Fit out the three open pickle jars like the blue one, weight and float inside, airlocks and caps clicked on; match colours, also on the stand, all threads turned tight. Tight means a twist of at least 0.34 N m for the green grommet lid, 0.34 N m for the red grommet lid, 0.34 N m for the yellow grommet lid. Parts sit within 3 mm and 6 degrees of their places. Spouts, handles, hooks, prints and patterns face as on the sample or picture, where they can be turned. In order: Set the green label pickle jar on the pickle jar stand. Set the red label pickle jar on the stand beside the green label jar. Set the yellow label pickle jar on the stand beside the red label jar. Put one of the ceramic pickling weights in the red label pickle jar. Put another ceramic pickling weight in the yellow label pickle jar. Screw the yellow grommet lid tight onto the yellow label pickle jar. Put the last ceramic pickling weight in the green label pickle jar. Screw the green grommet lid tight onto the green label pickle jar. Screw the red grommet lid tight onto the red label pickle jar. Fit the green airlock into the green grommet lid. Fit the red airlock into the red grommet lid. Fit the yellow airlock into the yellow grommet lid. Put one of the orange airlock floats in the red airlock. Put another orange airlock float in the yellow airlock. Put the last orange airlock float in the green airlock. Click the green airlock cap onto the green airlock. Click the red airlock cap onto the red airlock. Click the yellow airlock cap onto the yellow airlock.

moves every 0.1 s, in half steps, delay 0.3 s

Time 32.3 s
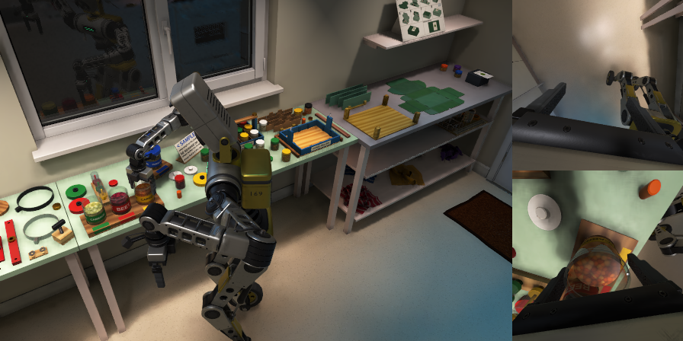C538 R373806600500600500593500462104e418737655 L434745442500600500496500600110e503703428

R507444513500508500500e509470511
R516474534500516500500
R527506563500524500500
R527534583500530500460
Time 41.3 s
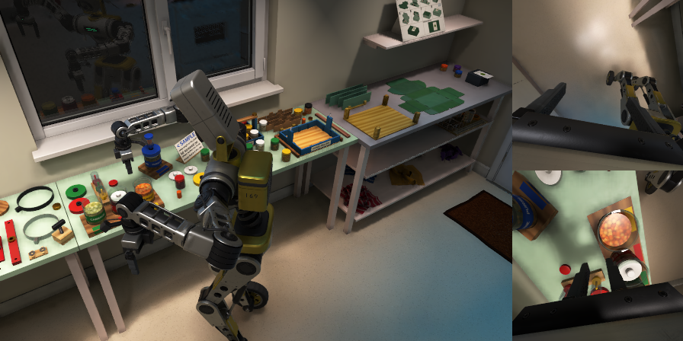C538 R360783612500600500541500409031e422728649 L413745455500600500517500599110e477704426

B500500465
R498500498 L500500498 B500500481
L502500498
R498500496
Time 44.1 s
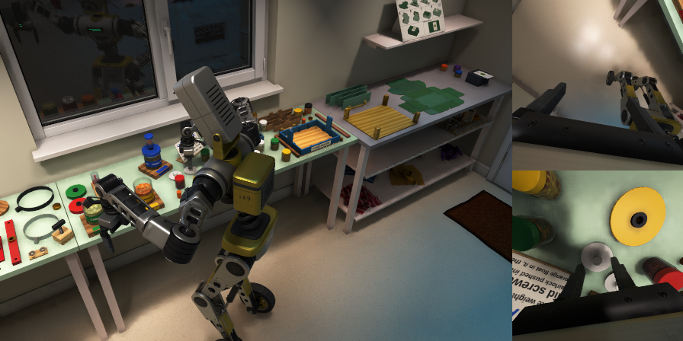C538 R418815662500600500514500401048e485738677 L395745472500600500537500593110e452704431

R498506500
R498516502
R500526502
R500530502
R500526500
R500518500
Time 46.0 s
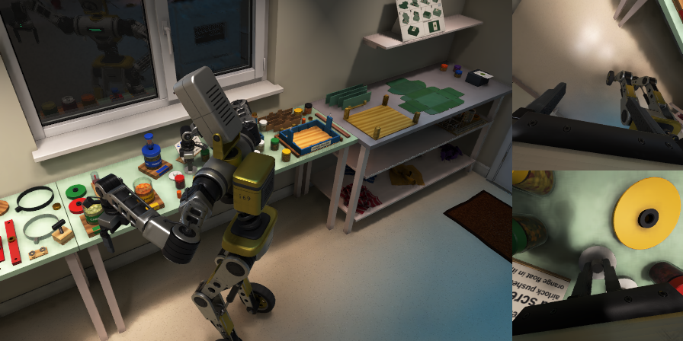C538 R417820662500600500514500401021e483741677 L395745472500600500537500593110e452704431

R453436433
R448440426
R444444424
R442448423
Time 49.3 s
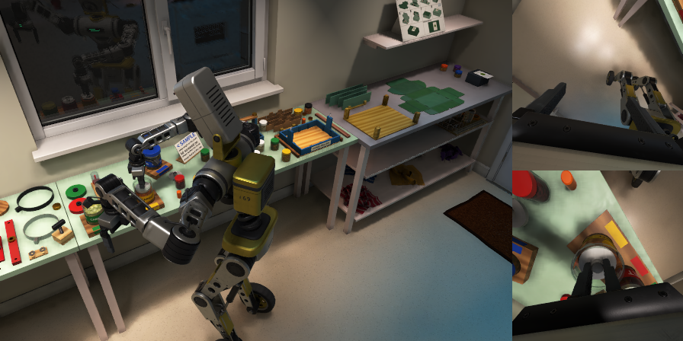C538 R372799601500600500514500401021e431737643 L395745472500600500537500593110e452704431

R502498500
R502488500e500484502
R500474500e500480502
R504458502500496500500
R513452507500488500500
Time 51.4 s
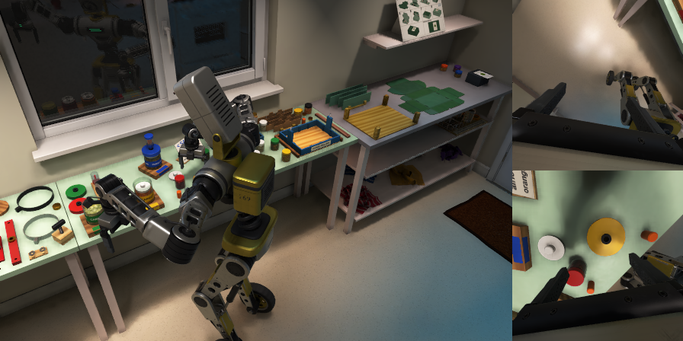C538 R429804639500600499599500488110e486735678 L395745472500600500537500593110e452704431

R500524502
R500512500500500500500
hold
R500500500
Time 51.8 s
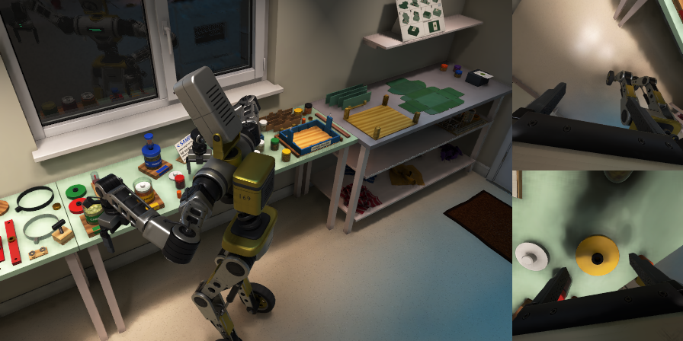C538 R435814643500600499600500501110e494736678 L395745472500600500537500593110e452704431

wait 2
R500510500
R498522498
R498536498
R500542500
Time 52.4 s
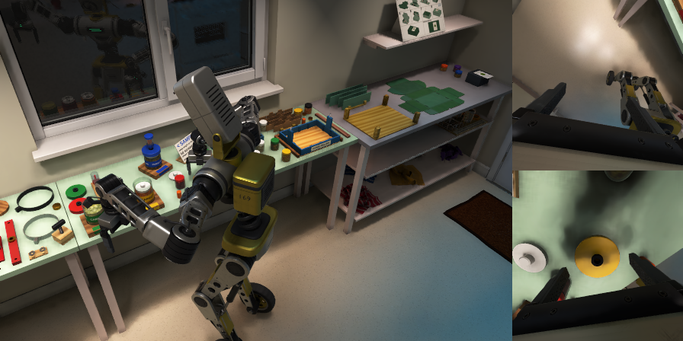C538 R435815643500600499600500501110e494736678 L395745472500600500537500593110e452704431

R500536500
R500524500
R500512500
R500504500500500500460
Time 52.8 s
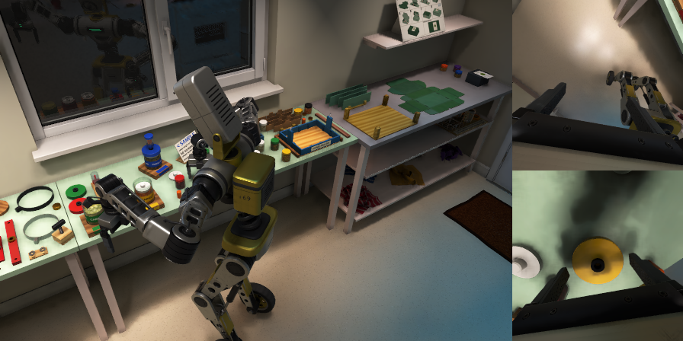C538 R434821643500600499600500501110e491739678 L395745472500600500537500593110e452704431

R500500500500500500460
R500500500500500500460
R500500500500500500490
R500498500500500500490
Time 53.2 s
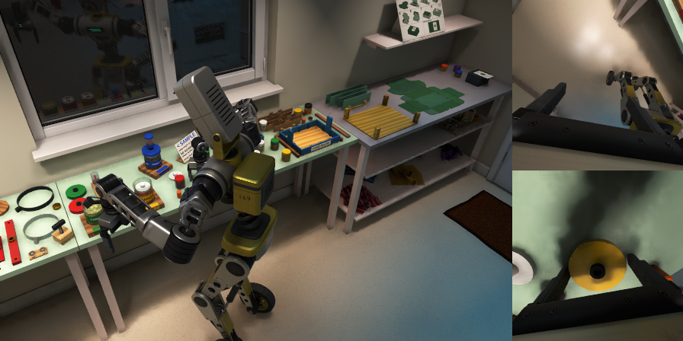C538 R434825643500600499600500501092e490740677 L395745472500600500537500593110e452704431

R500486500500496500490
R498470500500490500500
R492446495500478500500
R485426490500466500500
R470416479500454500500
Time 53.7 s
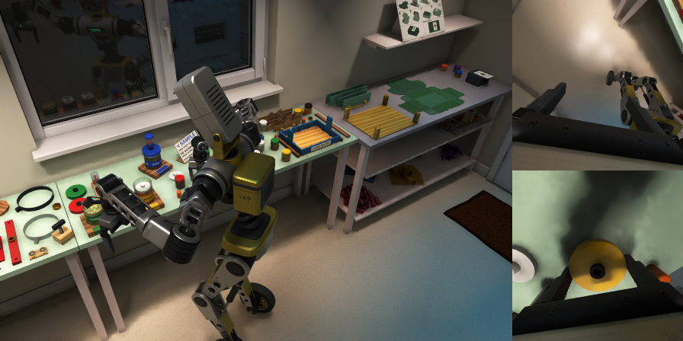C538 R434823643500600499600500503092e491739677 L395745472500600500537500593110e452704431

R455416469500446500500e454474499
R438424459500444500500e428472494
R427436452500446500500
R421450445500448500500
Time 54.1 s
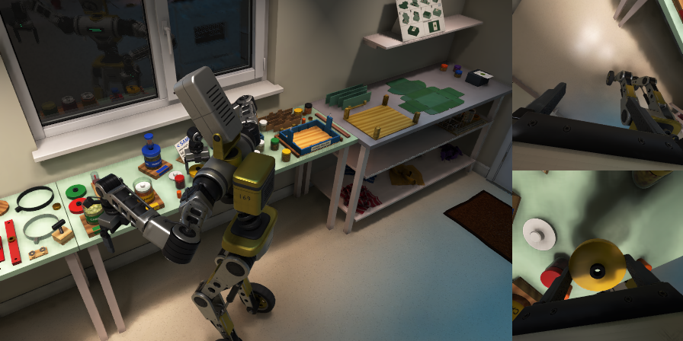C538 R430807640500600499595500531092e490736678 L395745472500600500537500593110e452704431

R418462443500450500500
R414470442500452500500
R412476440500454500500
R412480440500456500500
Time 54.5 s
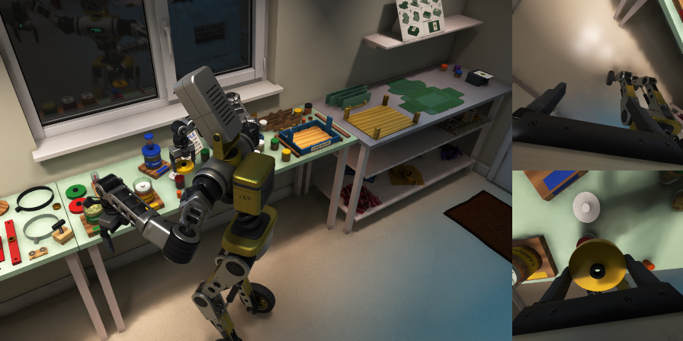C538 R414794629501600500575500566092e472731675 L395745472500600500537500593110e452703431

R410482440500456502500
R410484440500456502500
R412486440500456502500
R417490445500460502500
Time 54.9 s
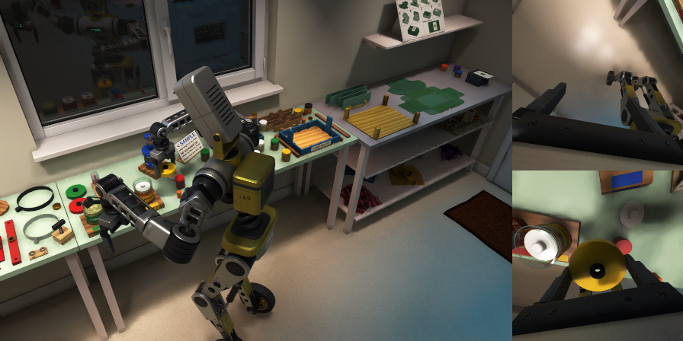C538 R395789616501600500549499587092e451729665 L395745472500600500537500593110e452703431

R429498452500466502500
R455512471500478502500
R479524488500490502500
R494522499
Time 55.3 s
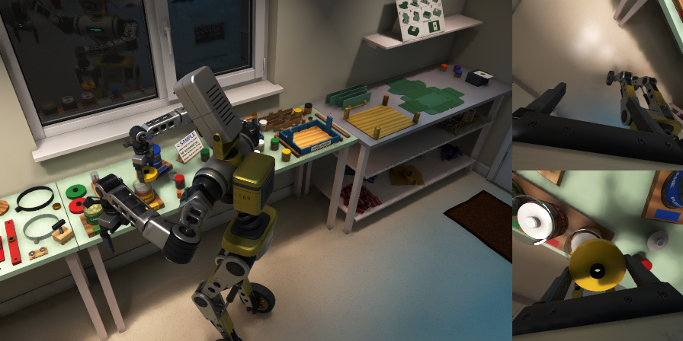C538 R377786604501600500519500598092e435728650 L395745472500600500537500593110e452703431

R498512502
hold
hold
R502500500
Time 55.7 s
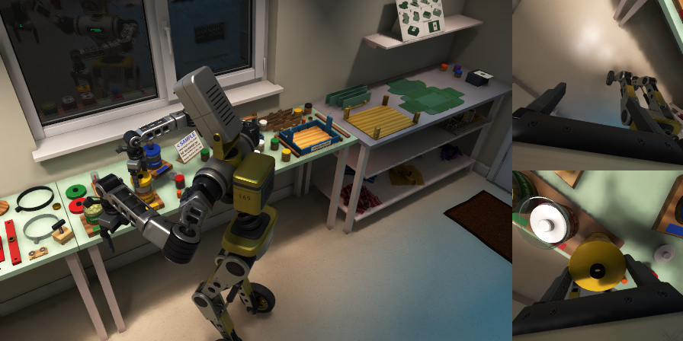C538 R372790601500600500512500599092e430731643 L395745472500600500537500593110e452703431

hold
R500502500
R500508500
R502518498
R502524498
R502524498
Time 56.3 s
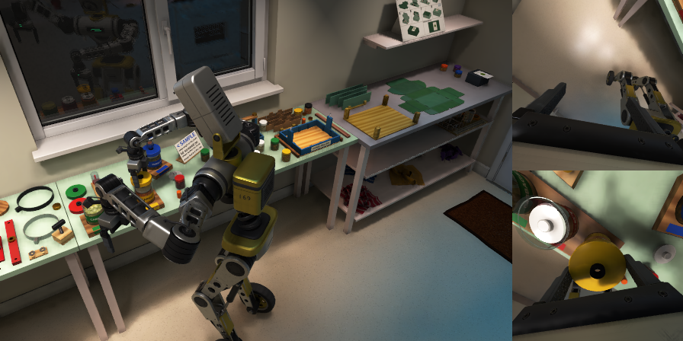C538 R372790601500600500512500599092e430731643 L395745472500600500537500593110e452703431

R500520500
R500516500502502500500
R500512500500516500500
R500512500500536500500
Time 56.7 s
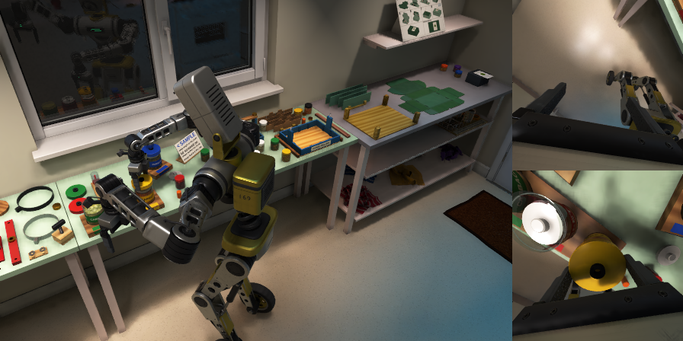C538 R373795601501600500512500599092e430733643 L395745472500600500537500593110e452703431

R500512500500558500500
R500512500500576500500
R500512500500590500500e502498502
R500512500500600500500
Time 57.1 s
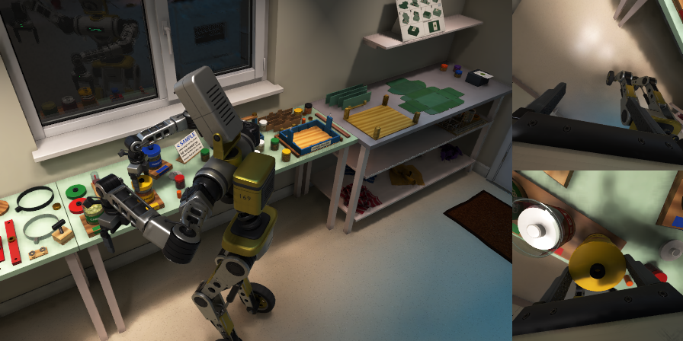C538 R373796601501600500524500597092e430733643 L395745472500600500537500593110e452703431

R500512500500606500500
R500512500500608500500
R502512500500608500500
R502512500500606500500
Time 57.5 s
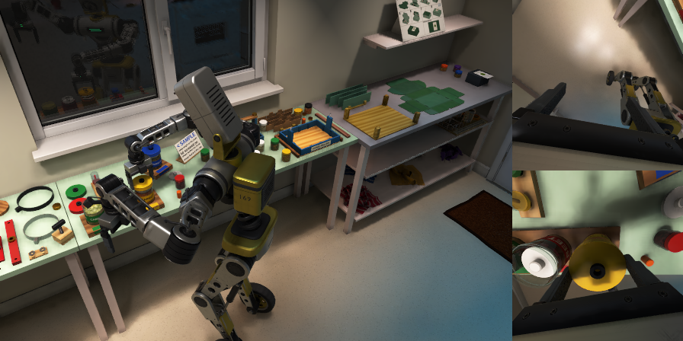C538 R373796601501600500577500564092e430733643 L395745472500600500537500593110e452704431

R502512500500606500500
R502512500500608500500
R502512500500608500500
R502512500500606500500
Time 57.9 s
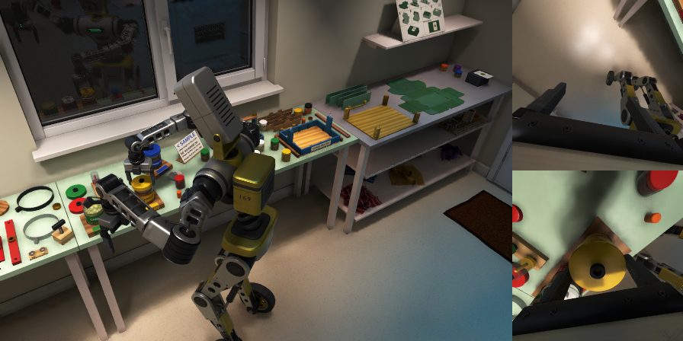C538 R373796601500600499600500492092e430733643 L395745472500600500537500593110e452704431

R502512500500606500500
R502512500500608500500
R502512500500608500500
R502512500500606500500
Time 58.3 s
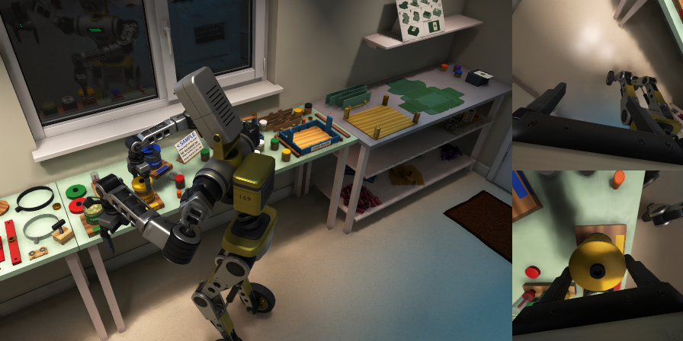C538 R373796601500600499565500424092e431734643 L395745472500600500537500593110e452704431

R502512498500606500500
R502512498500606500500
R502514498500606500500
R502514498500608500500
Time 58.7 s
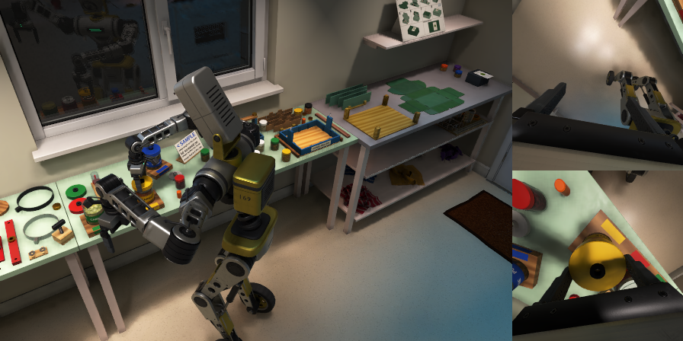C538 R372796601499600500493500400092e431734643 L395745472500600500537500593110e452704431

R502514498500608500500
R502514498500606500500
R502514498500606500500
R500514498500606500500
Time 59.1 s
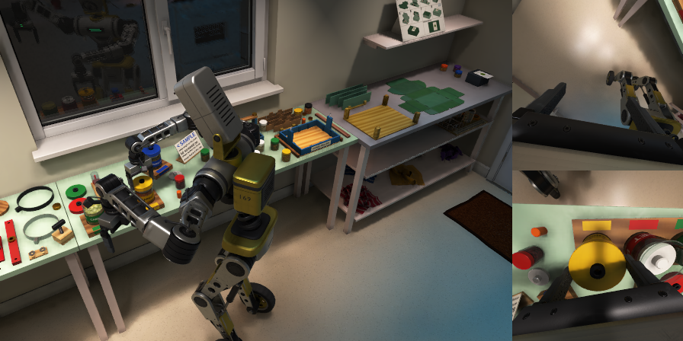C538 R373797601499600500424500434092e431735643 L395745472500600500537500593110e452704431

R500512498498598500500e498504498
R500512498500586500500
R500512498500568500500
R500512498498548500500
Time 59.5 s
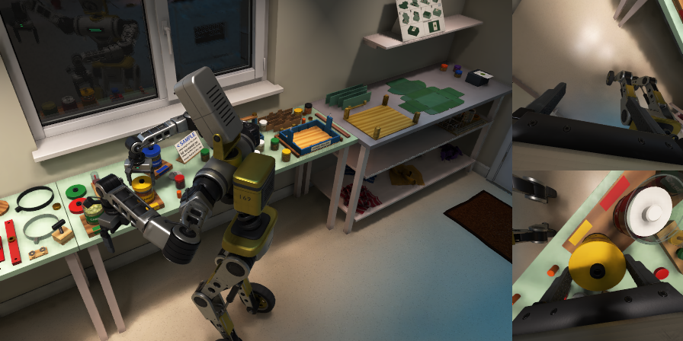C538 R373797601500600501400500506092e430736643 L395745472500600500537500593110e452704431

R500512498500526500500
R500512498500510500500
hold
hold
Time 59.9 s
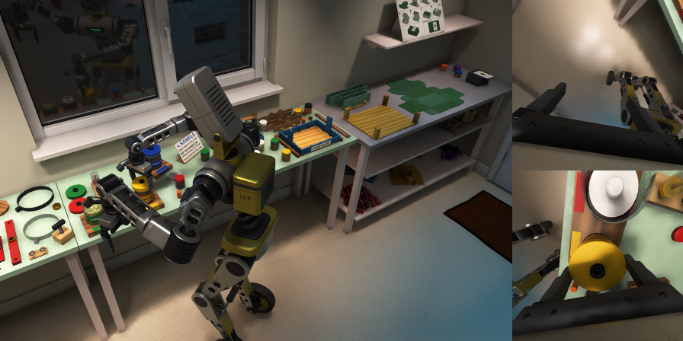C538 R373797601500600501415500553092e430735643 L395745472500600500537500593110e452704431

R500506498
R500502498500502500510
R500500498
hold
hold
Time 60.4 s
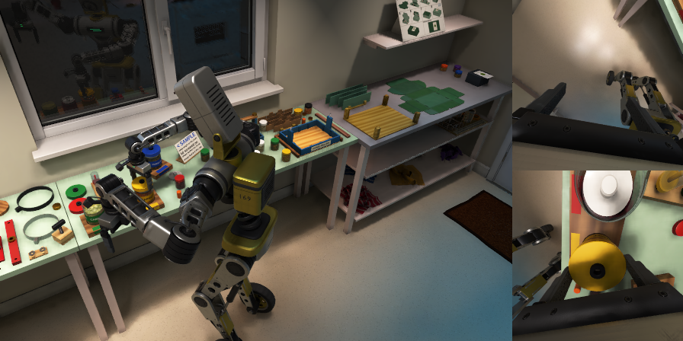C538 R373797601500600501418500557092e430735643 L395745472500600500537500593110e452704431

R500500500500496500500
R500500500500484500500
R500500500500468500500
R500500502500446500500
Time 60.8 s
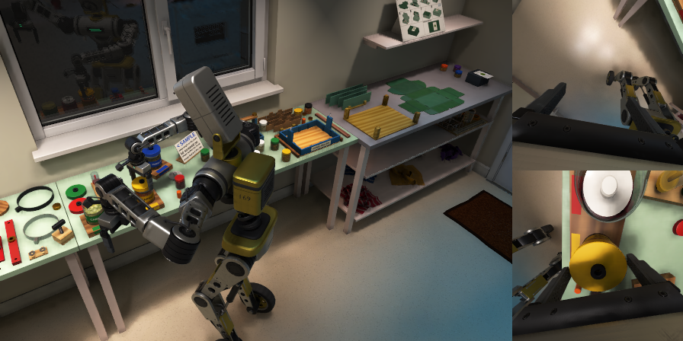C538 R373797600500600501418500558102e430735643 L395745472500600500537500593110e452704431

R500500502500428500500
R500500500500416500500
R500500500500408500500
R500500500500410500500
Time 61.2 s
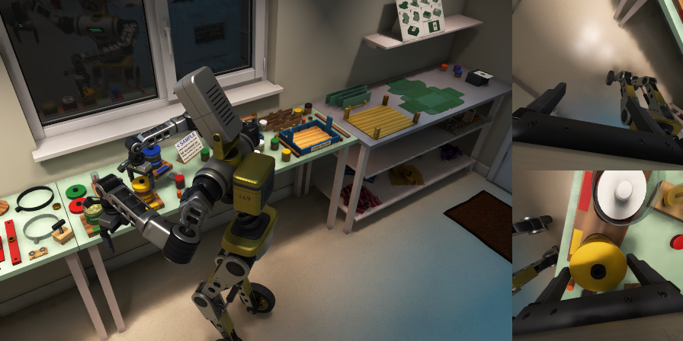C538 R373797601500600501407500536102e430735643 L395745472500600500537500593110e452704431

R500500500500420500500
R500500500500438500500
R500500500500456500500
R500500500500476500500
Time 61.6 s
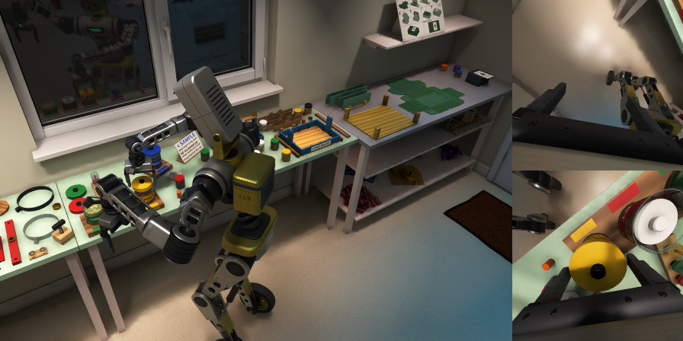C538 R373797601499600501404500473102e431735643 L395745472500600500537500593110e452704431

R500500500500492500479
hold
hold
hold
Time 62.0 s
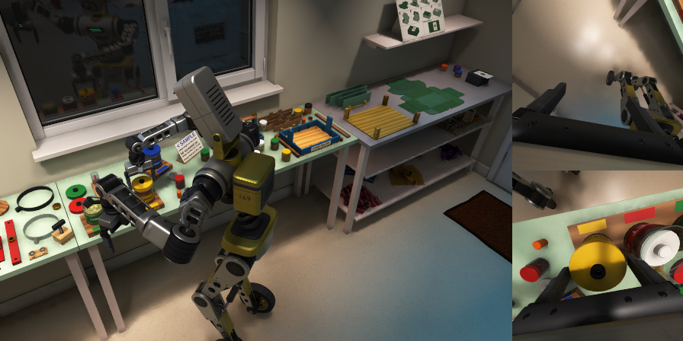C538 R373797601499600500419500442102e431735643 L395745472500600500537500593110e452704431

R500502500500504500500
R500508500500516500500
R500516500500532500500
R500522500500552500500
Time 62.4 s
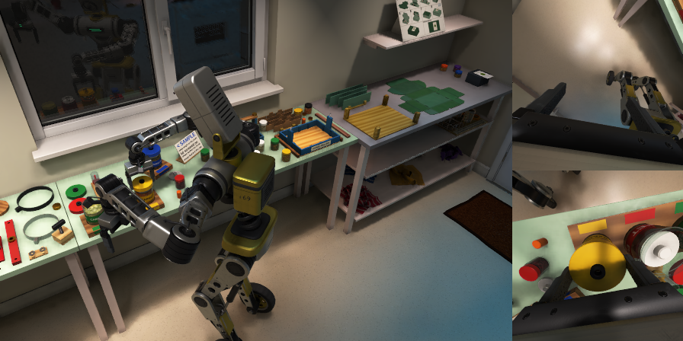C538 R373797601499600500419500441092e431735643 L395745472500600500537500593110e452704431

R500528500500568500500
R500532502500582500500
R500536502500592500500
R500538502500588500500
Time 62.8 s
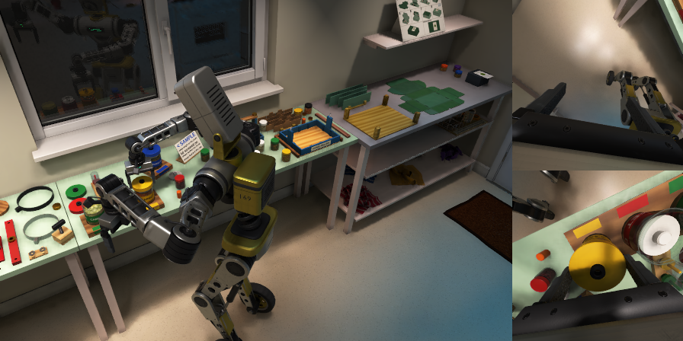C538 R373797600499600500406500467092e430735643 L395745472500600500537500593110e452703431

R502536502500578500500
R502536502500564500500e504512502
R502536502500548500500e500508500
R502536502500528500500e504514502
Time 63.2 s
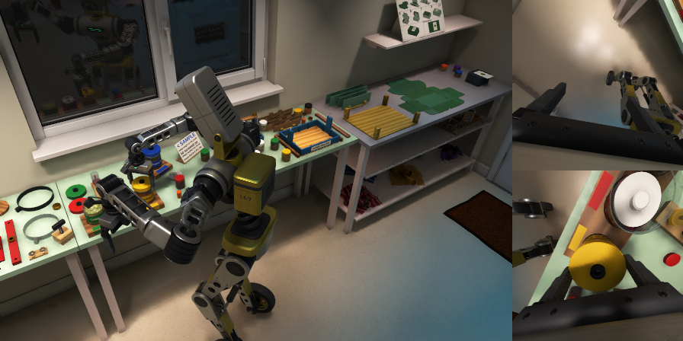C538 R373797600500600501404500527092e430736643 L395745472500600500537500593110e452704431

Re502520500
hold
hold
R500528502
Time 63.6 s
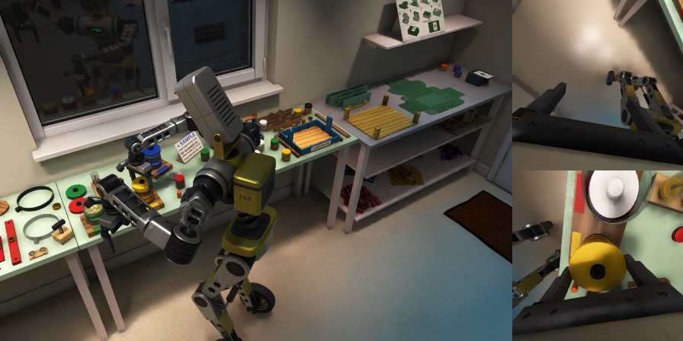C538 R373797600500600501414500551092e430736643 L395745472500600500537500593110e452704431

R502518502
R502510502
R500502502
R500500500500498500500
R500500500500492500500
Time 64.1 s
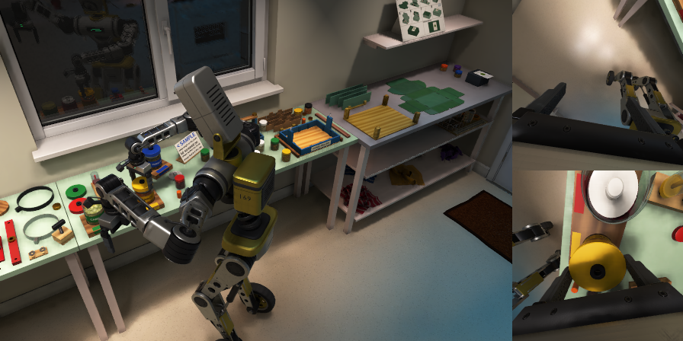C538 R373797600500600501415500552092e430736643 L395745472500600500537500593110e452704431

R500500500500484500500
R500500500500478500500
R500500500500480500500
R500500500500486500518
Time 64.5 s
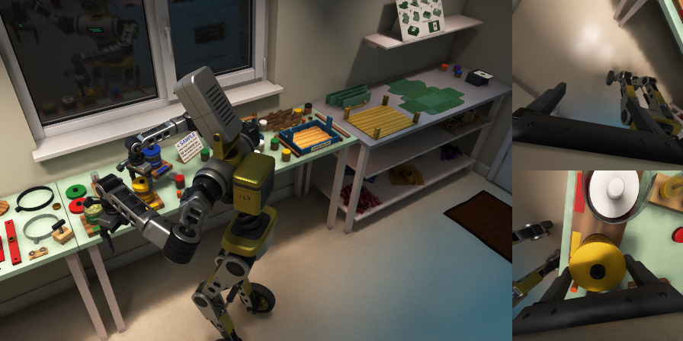C538 R373797601500600501413500549092e430736643 L395745472500600500537500593110e452704431

R500500500500492500500
hold
hold
R500500500
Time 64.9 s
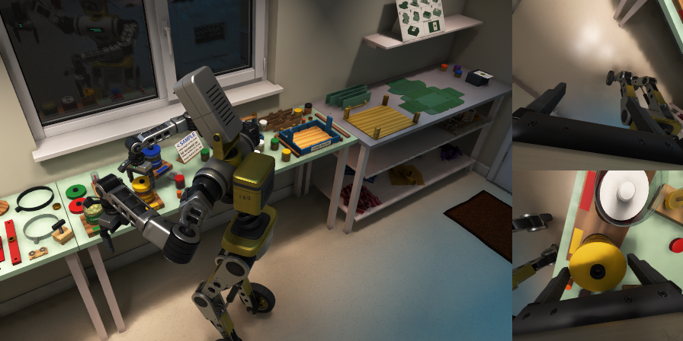C538 R373797601500600501408500538110e431736643 L395745472500600500537500593110e452703431

R500490500
R500476500
R502458500
R505450507
R515468528500498500500
